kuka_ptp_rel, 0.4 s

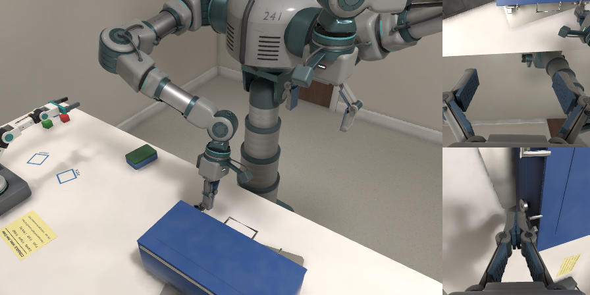R joints 89 0 -117 106 -121 71 22, 377 89 110, 34 4 -94, 94 9 34, 0. L joints -7 120 30 125 -54 88 -135, 322 319 447, 0 0 -100, 0 -100 0, 96. Torso joints 401. Camera 838 530 795, -60 -51 -62, -65 76 0

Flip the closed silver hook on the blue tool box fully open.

R: PTP_REL {A1 -1.60, A2 1.61, A3 -2.01, A4 0.21, A5 -2.75, A6 -1.36, A7 0.32}
R: GRIP(1.3)
L: PTP_REL {A1 -0.02, A2 -0.02, A3 -0.02, A4 -0.04, A5 -0.03, A6 0.01, A7 -0.05}
